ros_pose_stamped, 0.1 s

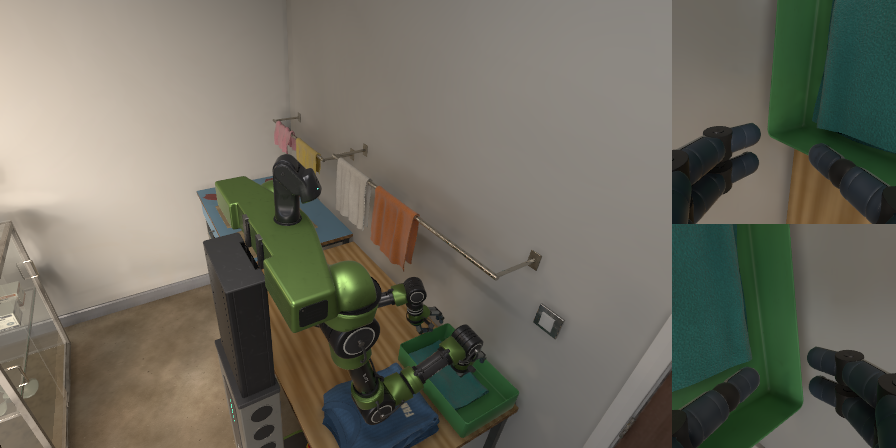R 629 -215 183, 72 11 -68, 69 0 73, 34, tips 0 -26 146, 12 25 147, -12 25 147. L 628 -2 182, 72 -10 -68, -69 0 -73, 34, tips 0 26 145, 12 -25 146, -12 -25 147. Base. Camera -268 -778 1349, 41 73 -54, 88 -48 3
right_pose: {position: {x: 0.6295, y: -0.2147, z: 0.1834}, orientation: {x: 0.634, y: 0.663, z: 0.314, w: 0.245}}
right_gripper: {position: 0.0341}
right_thumb: {thumb_x: 0.0000, thumb_y: -0.0262, thumb_z: 0.1456}
right_index: {index_x: 0.0115, index_y: 0.0250, index_z: 0.1470}
right_middle: {middle_x: -0.0115, middle_y: 0.0250, middle_z: 0.1470}
left_pose: {position: {x: 0.6284, y: -0.0021, z: 0.1821}, orientation: {x: -0.635, y: 0.662, z: -0.313, w: 0.246}}
left_gripper: {position: 0.0344}
left_thumb: {thumb_x: 0.0000, thumb_y: 0.0264, thumb_z: 0.1452}
left_index: {index_x: 0.0115, index_y: -0.0250, index_z: 0.1464}
left_middle: {middle_x: -0.0115, middle_y: -0.0251, middle_z: 0.1468}
base: {forward: 0.0000, left: 0.0000, turn_left: 0.000}

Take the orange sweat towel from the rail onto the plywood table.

right_pose: {position: {x: 0.5993, y: -0.2078, z: 0.2125}, orientation: {x: 0.629, y: 0.658, z: 0.326, w: 0.255}}
right_thumb: {thumb_x: 0.0000, thumb_y: -0.0267, thumb_z: 0.1455}
right_index: {index_x: 0.0115, index_y: 0.0251, index_z: 0.1469}
right_middle: {middle_x: -0.0115, middle_y: 0.0251, middle_z: 0.1469}
left_pose: {position: {x: 0.5991, y: 0.0044, z: 0.2121}, orientation: {x: -0.629, y: 0.659, z: -0.323, w: 0.257}}
left_gripper: {position: 0.0342}
left_thumb: {thumb_x: 0.0000, thumb_y: 0.0265, thumb_z: 0.1452}
left_index: {index_x: 0.0115, index_y: -0.0256, index_z: 0.1463}
left_middle: {middle_x: -0.0115, middle_y: -0.0252, middle_z: 0.1467}
